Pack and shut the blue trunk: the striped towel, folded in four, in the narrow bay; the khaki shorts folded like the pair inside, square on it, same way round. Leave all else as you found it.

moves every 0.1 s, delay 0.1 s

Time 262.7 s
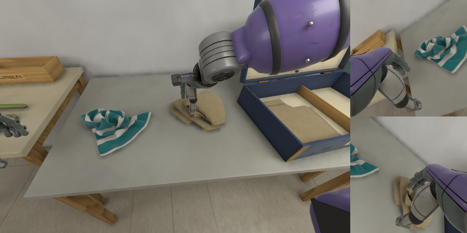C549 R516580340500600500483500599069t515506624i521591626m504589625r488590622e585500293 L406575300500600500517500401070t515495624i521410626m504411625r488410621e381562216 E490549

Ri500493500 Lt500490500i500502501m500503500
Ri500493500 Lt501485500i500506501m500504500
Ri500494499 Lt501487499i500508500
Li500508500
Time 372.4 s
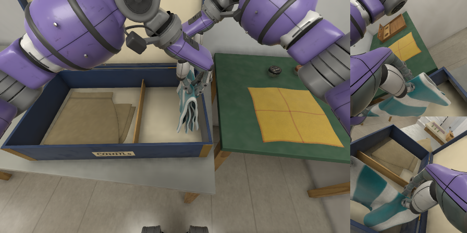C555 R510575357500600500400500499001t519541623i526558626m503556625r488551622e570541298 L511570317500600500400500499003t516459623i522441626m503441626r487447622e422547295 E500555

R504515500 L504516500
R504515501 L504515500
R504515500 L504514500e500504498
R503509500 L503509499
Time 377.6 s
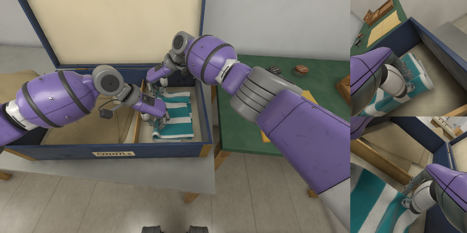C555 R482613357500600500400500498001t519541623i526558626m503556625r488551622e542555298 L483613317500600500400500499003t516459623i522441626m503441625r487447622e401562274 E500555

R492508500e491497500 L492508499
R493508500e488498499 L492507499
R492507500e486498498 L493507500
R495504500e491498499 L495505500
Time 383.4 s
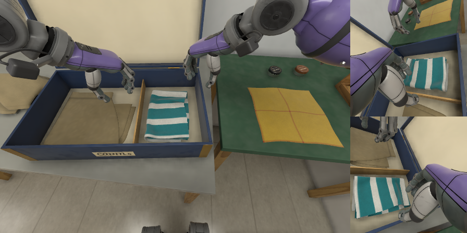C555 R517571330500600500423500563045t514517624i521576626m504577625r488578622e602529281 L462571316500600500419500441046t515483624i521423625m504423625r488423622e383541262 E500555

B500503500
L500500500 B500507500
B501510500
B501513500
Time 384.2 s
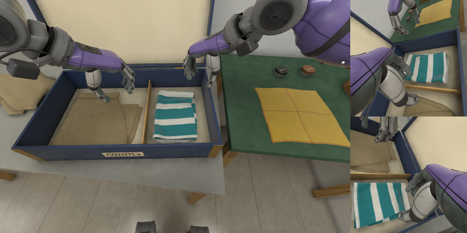C555 R517571330500600500423500563045t514517624i521576626m504577625r488578622e602529281 L462571316500600500419500441046t515483624i521423625m504423625r488423622e383541262 E500555

B502525500
B501527500
B501529500
B501532500
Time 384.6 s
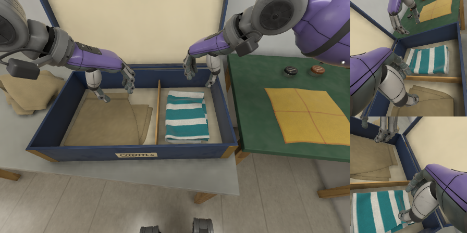C555 R517571330500600500423500563045t514517624i521576626m504577625r488578622e602529281 L462571316500600500419500442046t515483624i521423625m504423625r488423622e383541262 E500555

B502534500
B502535500
B502536500
B501537500
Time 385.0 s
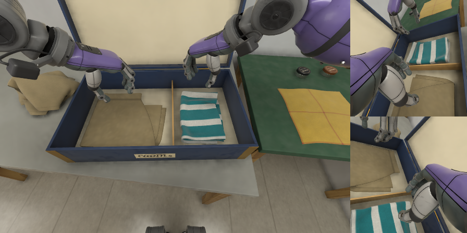C555 R517571330500600500423500563045t514517624i521576626m504577625r488578622e602529281 L462571316500600500419500442046t515483624i521423625m504423625r488423622e383541262 E500555

B501538500
B502538500
B502539500
B502540500
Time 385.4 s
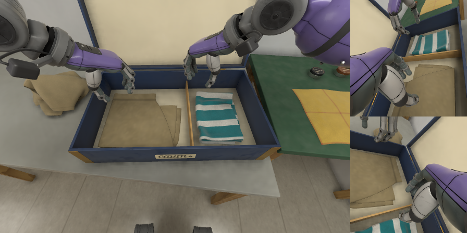C555 R517571330500600500423500563045t514517624i521576626m504577625r488578622e602529281 L462571316500600500419500442046t515483624i521423625m504423625r488423622e383541262 E500555

B501539500
B501539500
B502539500
B502538500
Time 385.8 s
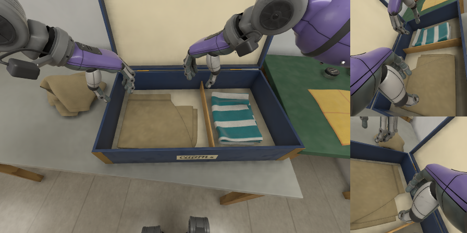C555 R517571330500600500423500563045t514517624i521576626m504577625r488578622e604529281 L462571316500600500419500442046t515483624i521423625m504423625r488423622e385541262 E500555

B502537500
B501535500
B501534500
B501533500
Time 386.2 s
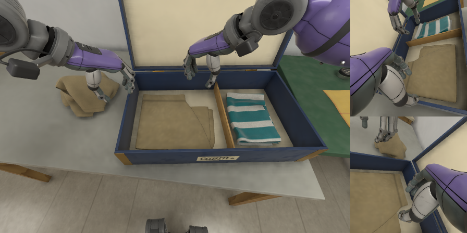C555 R517571330500600500423500563045t514517624i521576626m504577625r488578622e604529281 L462571316500600500419500442046t515483624i521423625m504423625r488423622e385541262 E500555

B502531500
B502530500
B501528500
B501525500
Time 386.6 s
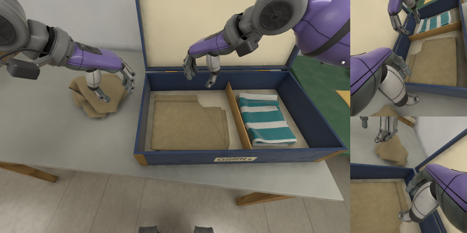C555 R517571330500600500423500563045t514517624i521576626m504577625r488578622e604529281 L462571316500600500419500442046t515483624i521423625m504423625r488423622e385541261 E500555

B501522500
B501520500
B501517500
B500514500
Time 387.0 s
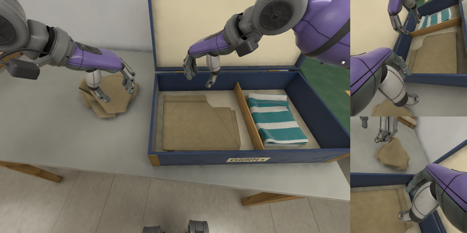C555 R517571330500600500423500563045t514517624i521576626m504577625r488578622e603529281 L462571316500600500419500442046t515483624i521423625m504423625r488423622e384541262 E500555

B500512500
B500509500
B501506500
hold
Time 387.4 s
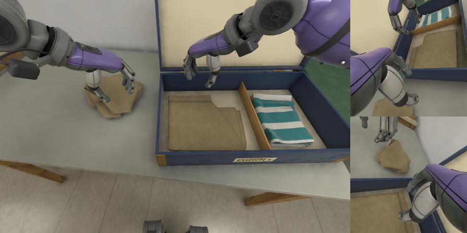C555 R517571330500600500423500563045t514517624i521576626m504577625r488578622e603529281 L462571316500600500419500442046t515483624i521423625m504423625r488423622e384541262 E500555

B500502500
B501504500
B502509501
B504514501
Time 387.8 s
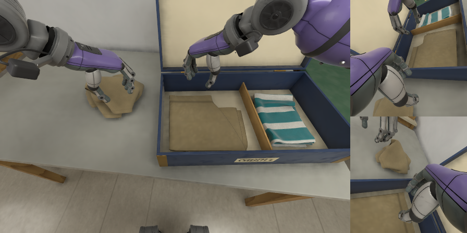C555 R517571330500600500423500563045t514517624i521576626m504577625r488578622e602529281 L462571316500600500419500441046t515483624i521423625m504423625r488423622e383541262 E500555

B505518500
B506521500
B507525501
B509529501
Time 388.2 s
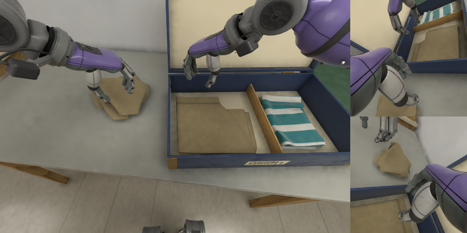C555 R517571330500600500423500563045t514517624i521576626m504577625r488578622e603529280 L462571316500600500419500442046t515483624i521423625m504423625r488423622e384541261 E500555

B509531501
B509533501
B510535501
B511536500
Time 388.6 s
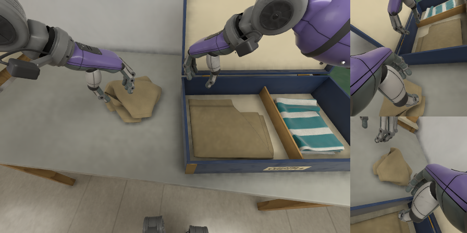C555 R517571330500600500423500563045t514517624i521576626m504577625r488578622e604529280 L462571316500600500419500442046t515483624i521423625m504423625r488423622e385541261 E500555

B511536500
B511537501
B511538501
B510537501
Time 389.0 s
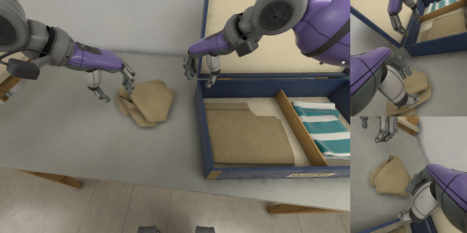C555 R517571330500600500423500563045t514517624i521576626m504577625r488578622e604529280 L462571316500600500419500442046t515483624i521423625m504423625r488423622e385541261 E500555

B510535501
B510534501
B509531501
B508529501
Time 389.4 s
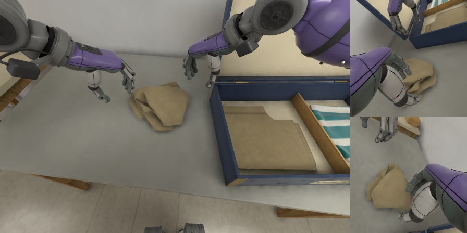C555 R517571330500600500423500563045t514517624i521576626m504577625r488578622e604529280 L462571316500600500419500442046t515483624i521423625m504423625r488423622e385541261 E500555

B507526501
B506522500
B505518500
B504514500
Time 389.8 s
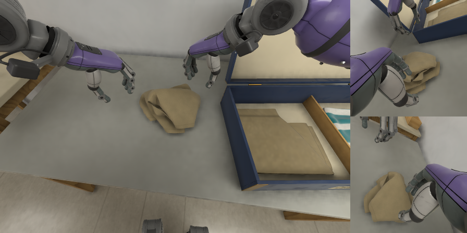C555 R517571330501600500423501563045t514517624i521576626m504577625r488578622e603529280 L462571316500600500419500442046t515483624i521423625m504423625r488423622e385541261 E500555

B503509500
B502505500
hold
hold
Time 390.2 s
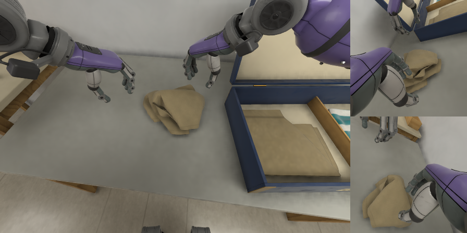C555 R517571330500600500423501563045t514517624i521576626m504577625r488578622e602529281 L462571316500600500419500442046t515483624i521423625m504423625r488423622e383541262 E500555

hold
hold
hold
R501509498500507500500i500501500 L494501499500497500500
R501517497501514500500m500501500 L487502498500494500500
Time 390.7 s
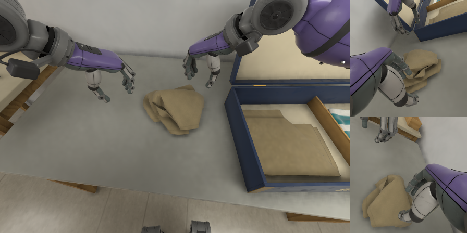C555 R517571330500600500423500563045t514517624i521576626m504577625r488578622e602529281 L462571316500600500419500442046t515483624i521423625m504423625r488423622e383541262 E500555

R501520496501516501500 L484503497500493500500
R501520496501516501500t501499500 L484503497500493500500
R502520496501516500500 L486503497500493500500
R501520496502516500500i500501500r500501500 L485503497500493500500
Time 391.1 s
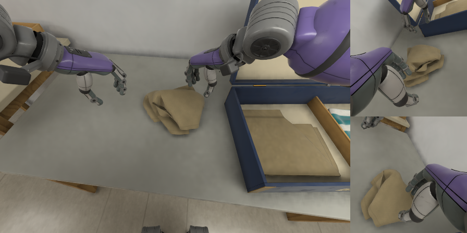C555 R517579328500600501438499579046t515517624i521577626m504578625r488578622e603532280 L456572315500600500425500434046t515483624i521423625m504423625r488423622e380539256 E500555

R501520496502515500500t500499500 L485503497500493500500
R501520496501515500500 L485503497500493500500
R501520496501516501500e494511504 L485503498500493500500
R501519496501516501500t500499500m500501500r500501500 L486502498500494500500
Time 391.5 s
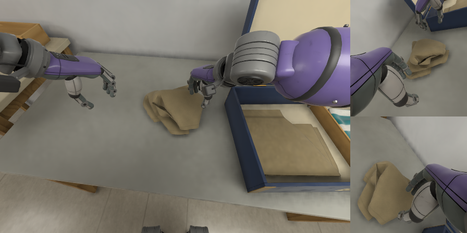C555 R518588326500600503459497591047t515516624i521578625m504578625r488578622e601538281 L449573314500600500433500426046t515483624i521423625m504423625r488423622e377537248 E500555

R501520496501516500500 L485503497500493500500
R501519496502515500500i500501500 L485503497500493500500
R501520495501516500500 L485503497500493500500
R501520496501516500500t500499500m500501500 L485503497500493500500
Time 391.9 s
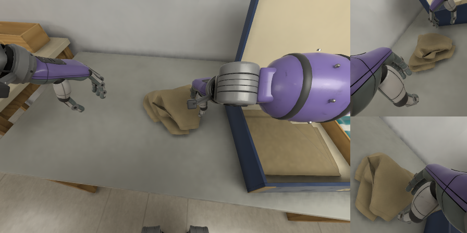C555 R519596325500600505482495598048t515515624i521578625m504579625r488579622e598544283 L443574313500600500441500420046t515483624i521423625m504423625r488423622e375534242 E500555

R501521496501516500500 L485503497500493500500
R501520496501514501500 L486502498500494500500
R501518499501509500500e492510502 L491501499500496500500
R500515502
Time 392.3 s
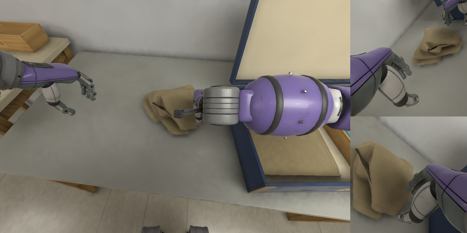C555 R519605323500600506506494600050t515514624i521579625m504580625r488579622e593552284 L437575312500600500449501414046t515483624i521423625m504423625r488423622e374530235 E500555

R500515503
R500515502
R500514502
R500514501
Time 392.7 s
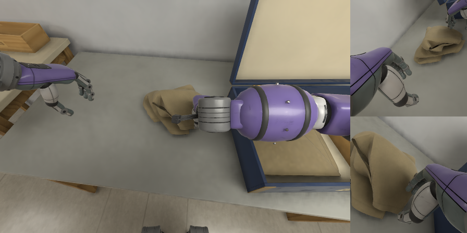C555 R519612324501600507508493599050t515514624i521579625m504580625r488579622e591556284 L436576312500600500450500413046t515483624i521423625m504423625r488423622e374530235 E500555

R500515502
R500515502
R500514503
R500515502e497504500
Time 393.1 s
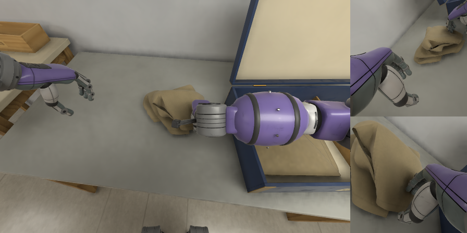C555 R519619325501600507508493599050t515514624i521579625m504580625r488579622e590559283 L436576312500600500450500413046t515483624i521423625m504423625r488423622e374530235 E500555

R500515502
R500513502
R500509501i500501500
hold
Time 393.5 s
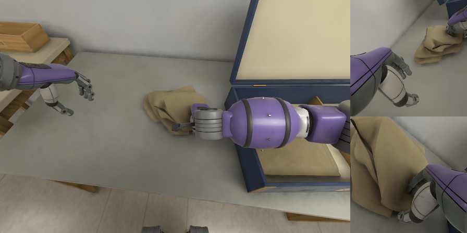C555 R519624326501600507508493599050t515514624i521578625m504580625r488579622e589560283 L436576312500600500450500413046t515483624i521423625m504423625r488423622e374530235 E500555

hold
Ri501502500
hold
Ri501503500
Ri501503501
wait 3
R500502500t500501500i500501500r500497500
R500501500t500507500i500497500m500498500r500495500
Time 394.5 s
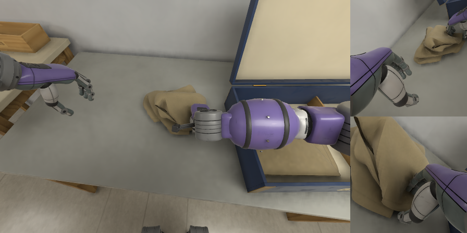C555 R519624326501600508508492599050t515514624i521579625m504580625r488579622e589560283 L436576312500600500450500413046t515483624i521423625m504423625r488423622e374530235 E500555

R500500500t500502500i500498500r500498500
R501499500t500506499i500496500r500496500
Rt501517497i500489499m500494499r500496500
Rt502527493i500484497m500492498
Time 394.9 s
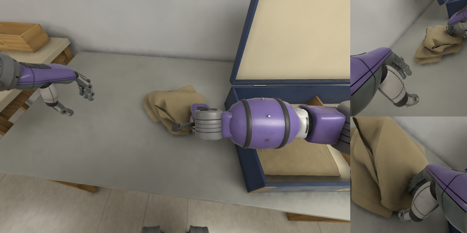C555 R519623326501600507508493599042t515520624i521576625m504578625r488575622e589560283 L436576312500600500450500413046t515483624i521423625m504423625r488423622e374530235 E500555

Rt501520495m500492498r500496500
R499500500t501508498i500494499m500495500r500496500
Rt500495502i500501501m500499501r500498500
Rt499486504i500507502m500502501r500502500
